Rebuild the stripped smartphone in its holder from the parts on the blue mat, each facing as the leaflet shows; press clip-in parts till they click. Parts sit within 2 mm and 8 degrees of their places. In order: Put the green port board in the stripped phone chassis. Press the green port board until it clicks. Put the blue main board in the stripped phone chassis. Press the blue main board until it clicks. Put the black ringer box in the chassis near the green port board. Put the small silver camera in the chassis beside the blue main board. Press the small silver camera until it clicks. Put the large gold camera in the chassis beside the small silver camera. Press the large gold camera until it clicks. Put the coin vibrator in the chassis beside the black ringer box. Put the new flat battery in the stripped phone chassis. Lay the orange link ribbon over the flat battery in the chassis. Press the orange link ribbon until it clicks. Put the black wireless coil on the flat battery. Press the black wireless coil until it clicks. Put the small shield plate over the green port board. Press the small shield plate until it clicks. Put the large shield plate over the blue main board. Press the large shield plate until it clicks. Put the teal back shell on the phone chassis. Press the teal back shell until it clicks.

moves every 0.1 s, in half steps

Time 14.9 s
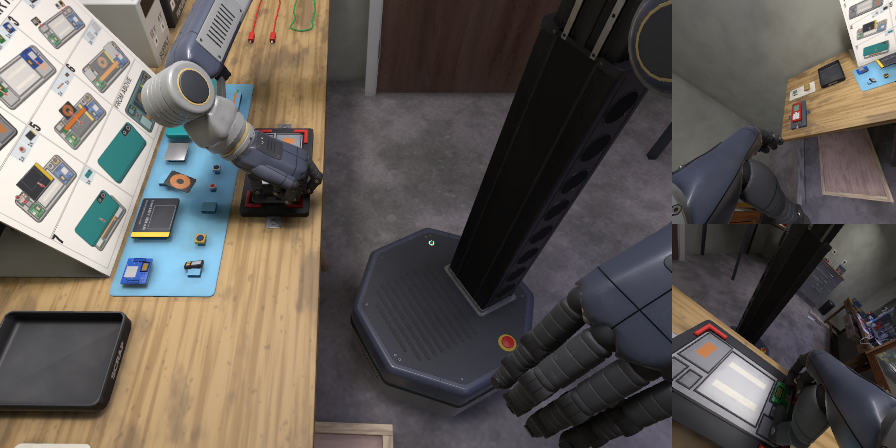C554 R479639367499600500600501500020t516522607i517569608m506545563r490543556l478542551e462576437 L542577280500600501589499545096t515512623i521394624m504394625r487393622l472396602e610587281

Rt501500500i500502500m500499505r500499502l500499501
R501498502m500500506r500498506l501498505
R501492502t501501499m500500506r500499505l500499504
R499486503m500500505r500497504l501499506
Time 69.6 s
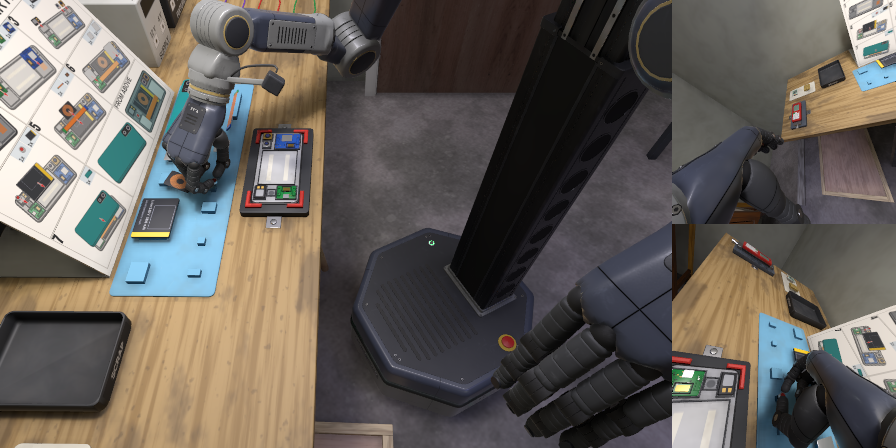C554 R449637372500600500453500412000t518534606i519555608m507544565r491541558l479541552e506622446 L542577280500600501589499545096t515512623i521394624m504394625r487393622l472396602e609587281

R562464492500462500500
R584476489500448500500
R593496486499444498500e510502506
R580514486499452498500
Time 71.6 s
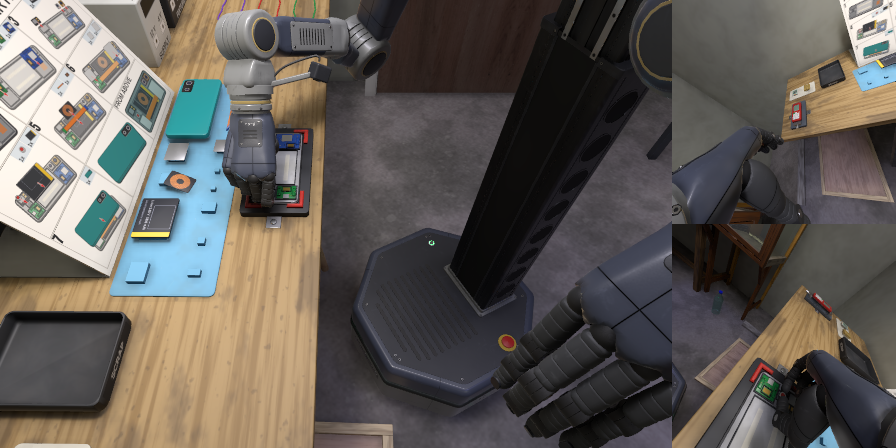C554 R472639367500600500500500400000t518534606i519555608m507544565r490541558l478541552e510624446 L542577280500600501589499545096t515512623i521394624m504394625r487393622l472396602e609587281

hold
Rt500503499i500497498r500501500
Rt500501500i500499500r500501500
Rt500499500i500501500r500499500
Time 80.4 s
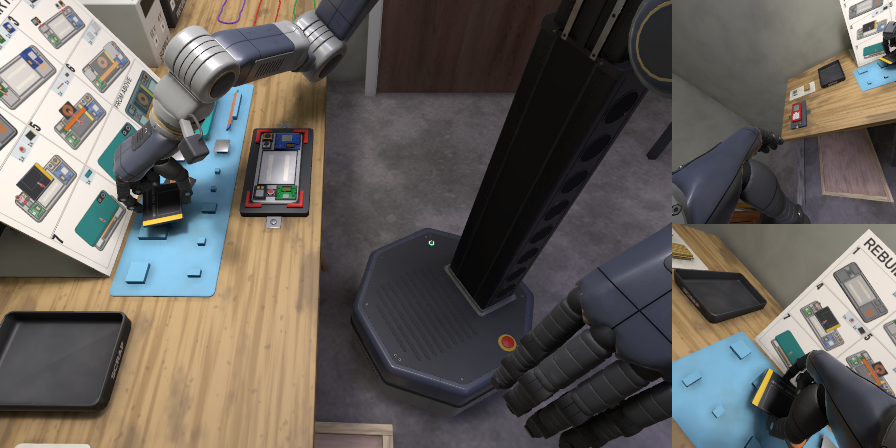C554 R432633358500600500403500474035t515513624i515580625m506545563r490541557l478541551e490614432 L542577280500600501589499545096t515512623i521394624m504394625r487393622l472396602e610587281

R536488523499428498500
R536490523499426498500
R536492523500428500500
R539494524500428500500
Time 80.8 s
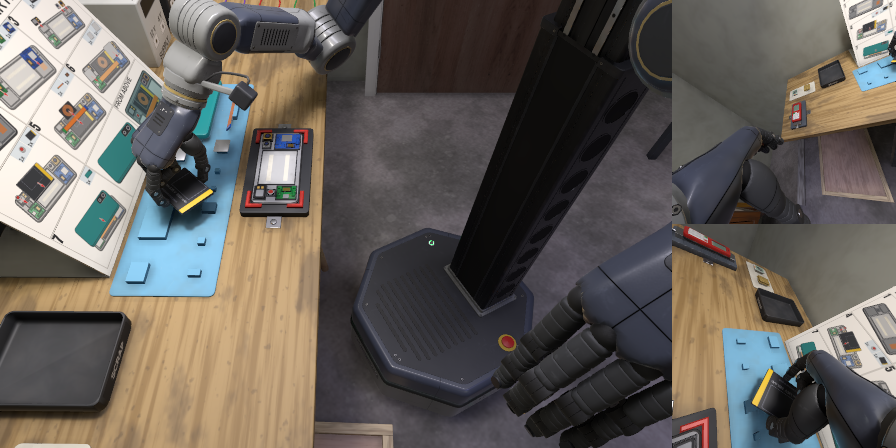C554 R441630364500600500436500423035t515513624i515580625m506545563r490542556l478542551e494617441 L542577280500600501589500545096t515512623i521394624m504394625r487393622l472396602e609587281

R539496524500426500500
R536496523499426498500
R536496523501428497500
R537498525502428499500
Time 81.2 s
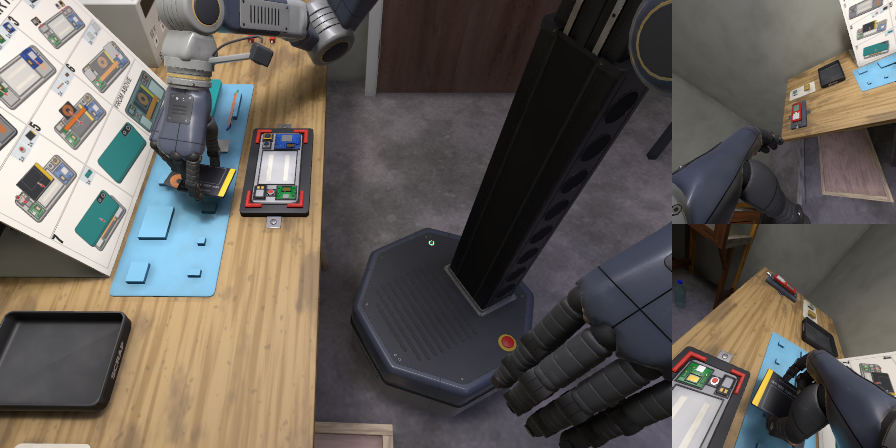C554 R449629368500600500480500402035t515513624i515580625m506545563r490542556l478542551e493615446 L542577280500600501589500545096t515512623i521394624m504394625r487393622l472396602e609587281

R536500523500426500500e473480513
R536500523499426498500e471476510
R537500525501428497500e471476503
R539502524502428499500
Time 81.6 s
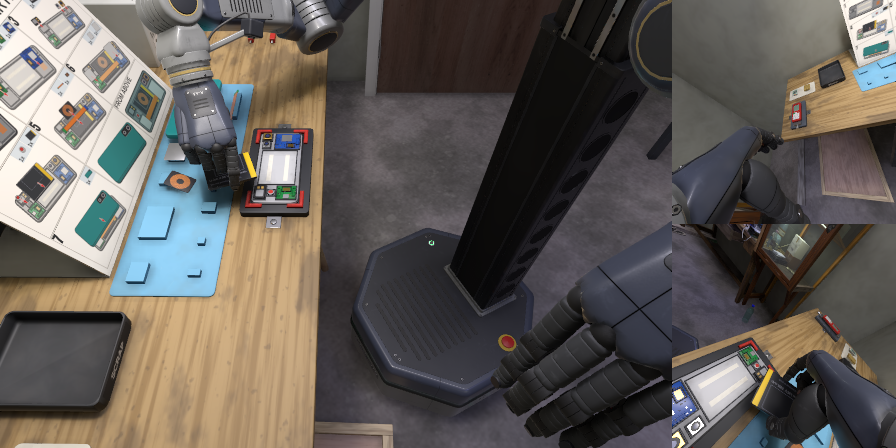C554 R458629373500600499542500409035t515513624i515580625m506545563r490542556l478542551e488611448 L542576280500600501589500545096t515512623i521394624m504394625r487393622l472396602e609587281

R538504522502426499500
R538504522502426499500e460464502
R538502522500428500500e448444518
R537504525500428500500e445432520
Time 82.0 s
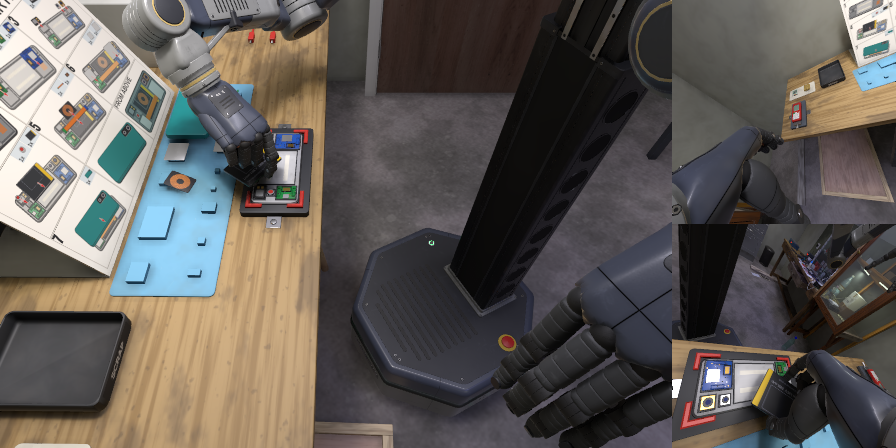C554 R465630377500600500580500440035t515513624i515580625m506545563r490542556l478542551e480603450 L542577280500600501589500545096t515512623i521394624m504394625r487393622l472396602e609587281

R535508524502430499500e447428512
R531510521502438499500e454430504
R525510516500450500500e464440498
R518510511500466500500e476458495
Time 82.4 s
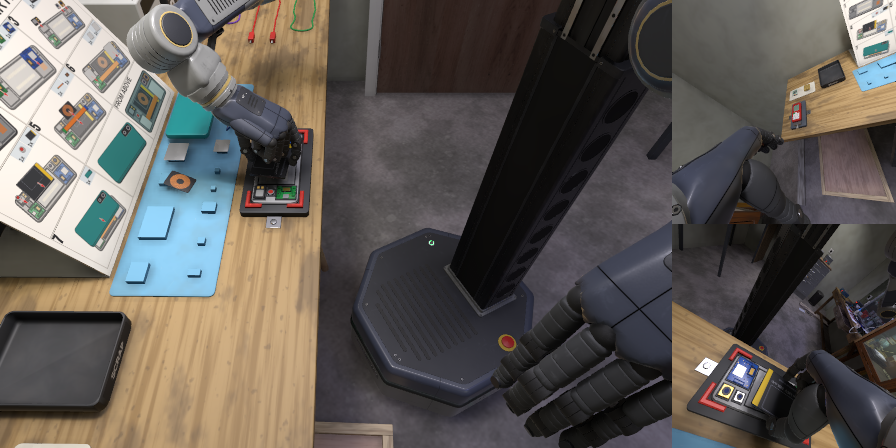C554 R473632382499600500600501491035t515513624i515580625m506545563r490542556l478542551e470589452 L542576280500600501589499545096t515512623i521394624m504394625r487393622l472396602e609587281

R511508507502482499500e485476495
R505504504e494490497
R502502503e499498498
hold
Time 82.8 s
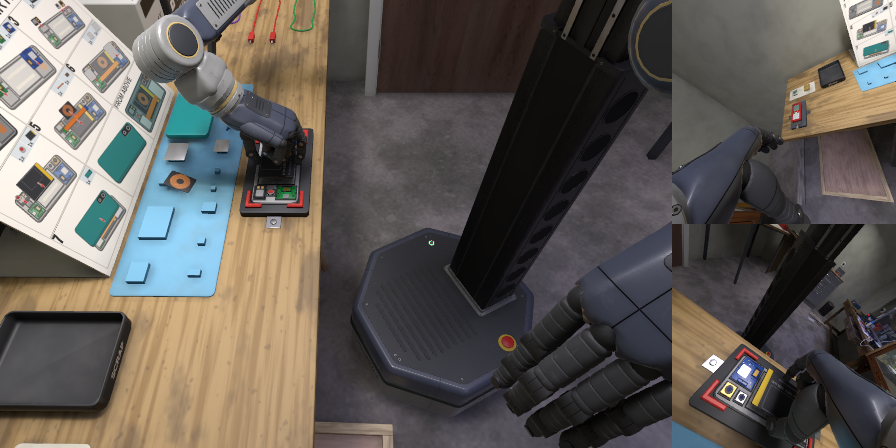C554 R474634383500600501600500499035t515513624i515580625m506545563r490542556l478542551e468585451 L542576280500600501589499545096t515512623i521394624m504394625r487393622l472396602e609587281

hold
hold
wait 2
R501500502496498500500
R501500502491498501500
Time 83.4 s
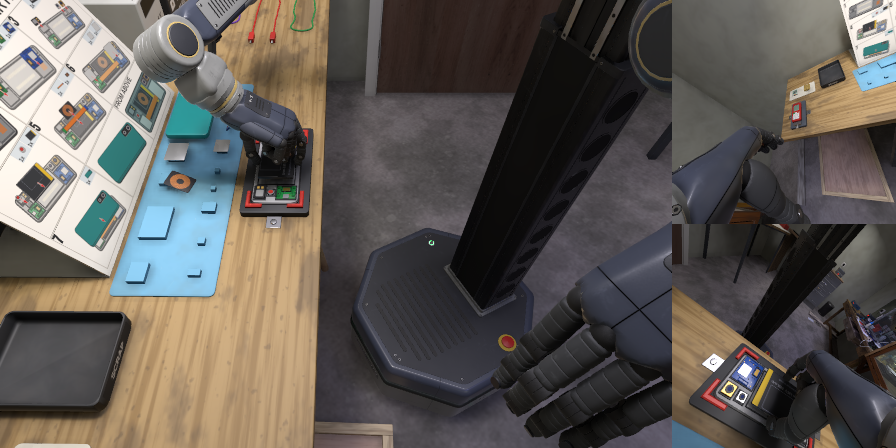C554 R474634383500600499600500499035t515513624i515580625m506545563r490542556l478542551e468586452 L542577280500600501589499545096t515512623i521394624m504394625r487393622l472396602e609587281

R499502503487500501500
R500502504484500500500
R502504503481500499500
R501504502481500499500
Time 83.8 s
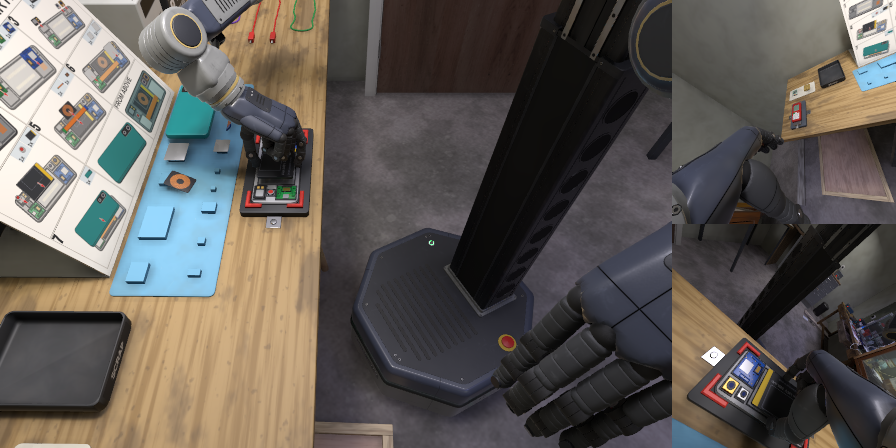C554 R474635382500599486600500499035t515513624i515580625m506545563r490542556l478542551e471589456 L542577280500600501589500545096t515512623i521394624m504394625r487393622l472396602e609587281

R501504502486500499500
R501504502491500501500
R502502503
R500500504
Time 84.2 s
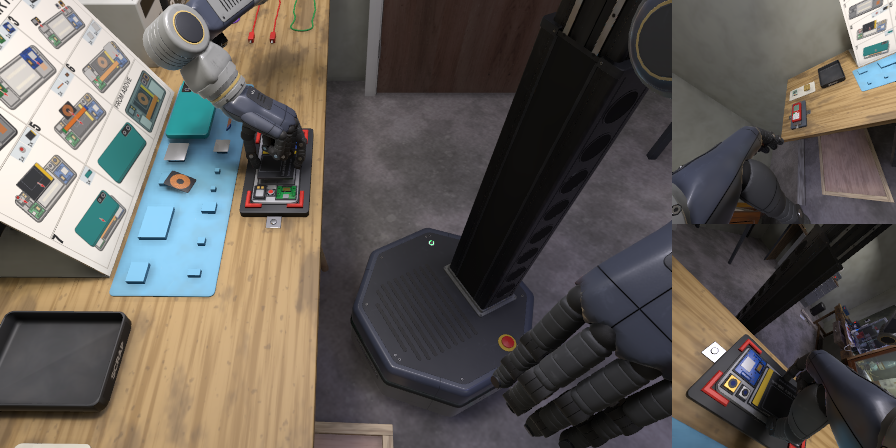C554 R474636382500598480600500499035t515513624i514580625m506545563r490542556l478542551e473591459 L542577280500600501589500545096t515512623i521394624m504394625r487393622l472396602e609587281

R501500506
R501500509
hold
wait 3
R501500502498500501500t500507500i501492500
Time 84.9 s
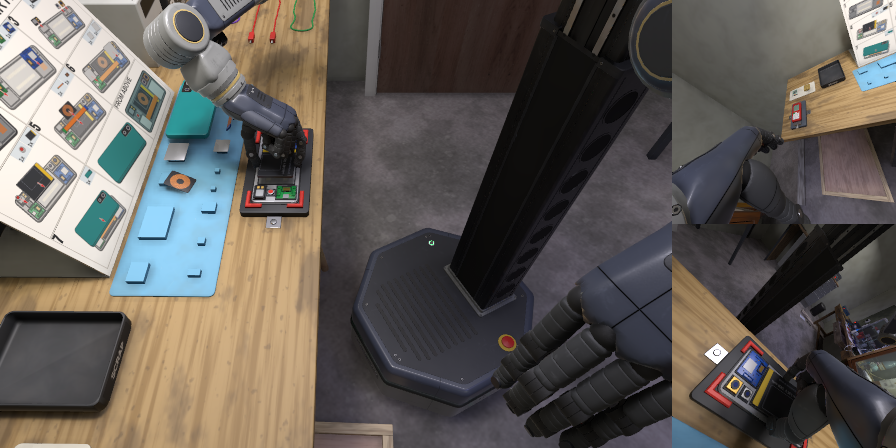C554 R474636383500598480600500499035t515513624i514580625m506545563r490542556l478542551e474591460 L542577280500600501589500545096t515512623i521394624m504394625r487393622l472396602e609587281

Rt499500500i500499500
Rt500499500i500502500
Rt500498500i500503500
Rt500497500i500504500
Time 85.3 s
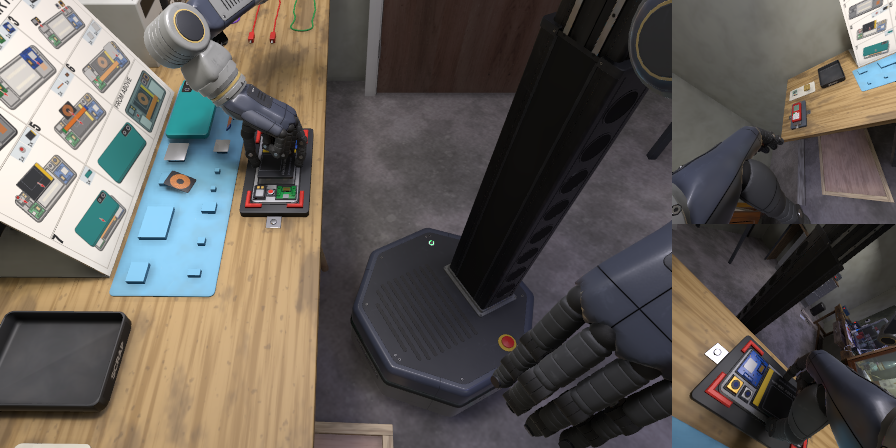C554 R474636383500598480600500499038t514511624i514583625m506545563r490542556l478542551e474591460 L542577280500600501589500545096t515512623i521394624m504394625r487393622l472396602e609587281

Rt500496500
Rm500499505r500498503l500499501
Ri501501500m500500506r500498506l501498505
R502496503m500500506r500500505l500499504
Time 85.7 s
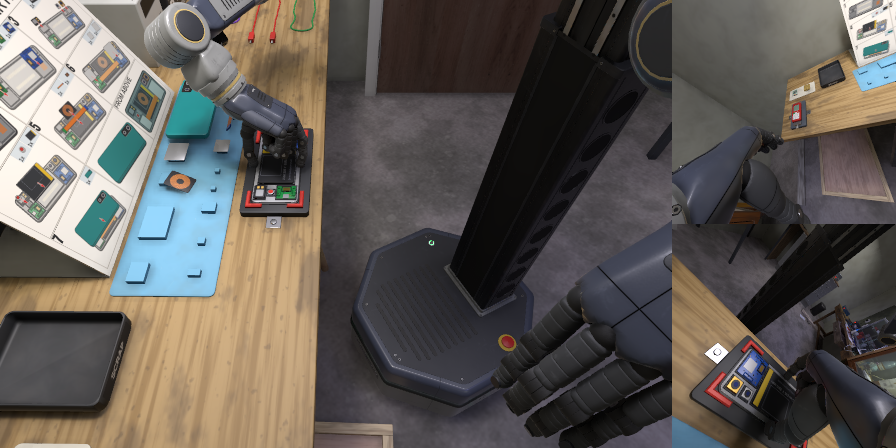C554 R474636383500598480600500499043t515507624i514586625m506544567r490540559l478541552e474591460 L542577280500600501589500545096t515512623i521394624m504394625r487393622l472396602e609587281

R502490503m500500506r500500503l500499503
R501484502m500499505r500500502l501498503
R501480502r500500502l501498503
R501482502m500500502r500500502
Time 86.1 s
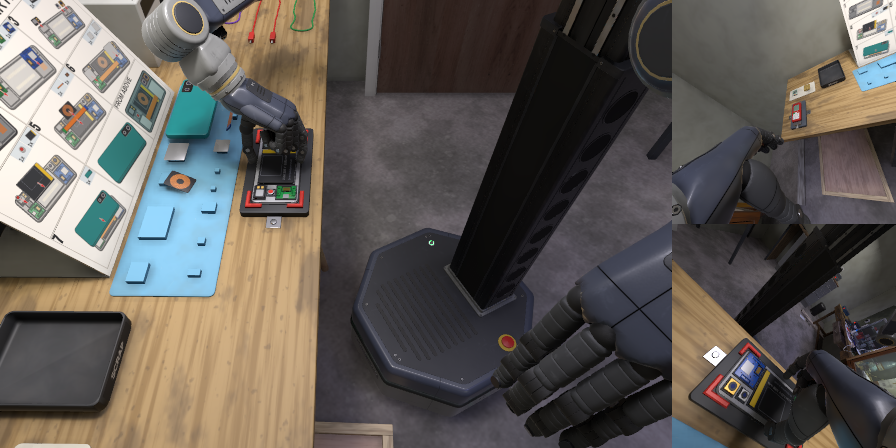C554 R474633383500598480600500499043t515507624i515586625m506543573r490540563l479538557e473590460 L542577280500600501589500545096t515512623i521394624m504394625r487393622l472396602e609587281

R501486502r500500502l500500502e492488498
R503492501r500500502
R501496502r500500502l500501501
hold
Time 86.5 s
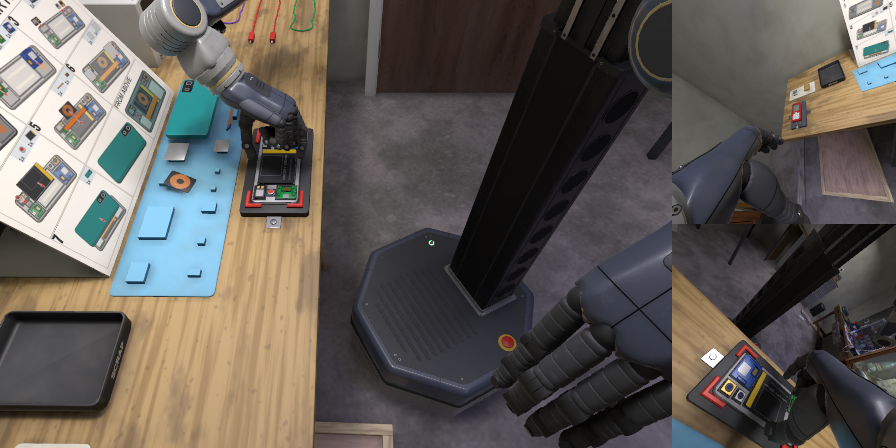C554 R474631383500598480600500500043t515507624i515586625m506544574r490540566l478539559e473589460 L542577280500600501589500545096t515512623i521394624m504394625r487393622l472396602e609587281

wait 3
Ri500501500
Rt501496501i500506501
Rt501489500i500513500
Rt500484499i500516499
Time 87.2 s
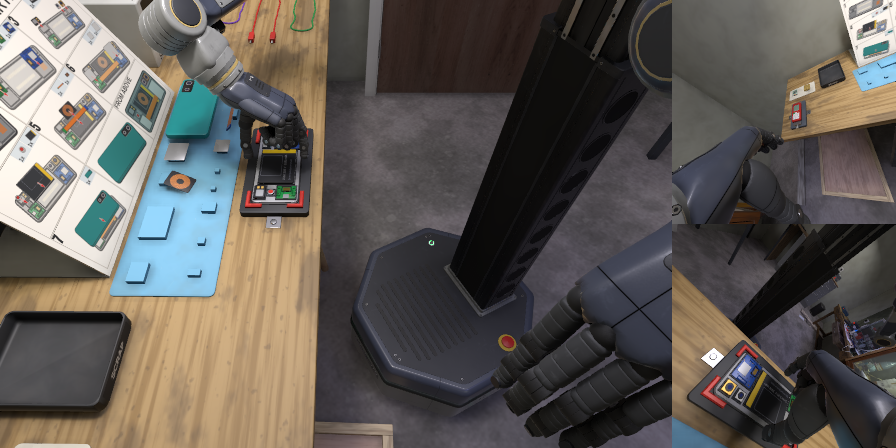C554 R474631383500598480600500499056t515499625i515596626m506544574r490540566l478539559e473589460 L542577280500600501589500545096t515512623i521394624m504394625r487393622l472396602e609587281

Rt500486498i500512498
hold
hold
hold
Rt500499500
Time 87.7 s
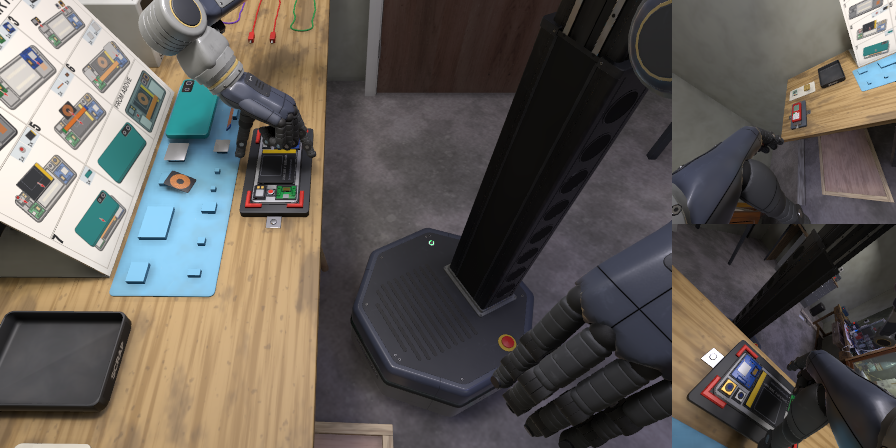C554 R474631383500598480600500499071t515488623i515605624m506544574r490540566l478539559e473589460 L542577280500600501589500545096t515512623i521394624m504394625r487393622l472396602e609587281

R501496502500504500500t500509501i500492501
R500488504501512502500i500489501
R498484508503528501500t500513501i500492501
R495486512504546502500i500494500
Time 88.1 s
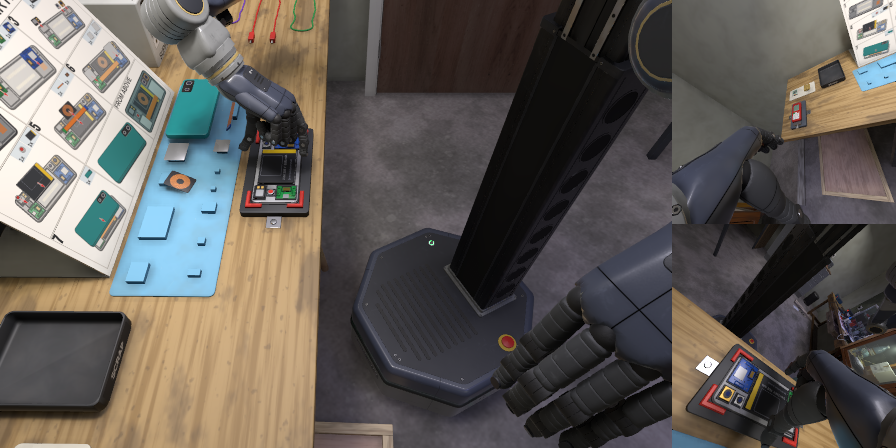C554 R473628384496598482599501484056t515499624i515595625m506544574r490540566l478539559e474589463 L542577280500600501589499545096t515512623i521394624m504394625r487393622l472396602e609587281

R495490515505558504500t500501501i500495501m500500499r500500499e531512547
R494492517505566504500t500494499i500498500m499500500r501500500e538512550
R492494518505572501500t500496498r500500501e543516547
R491494517507574500500t500501499r500500501e543516542
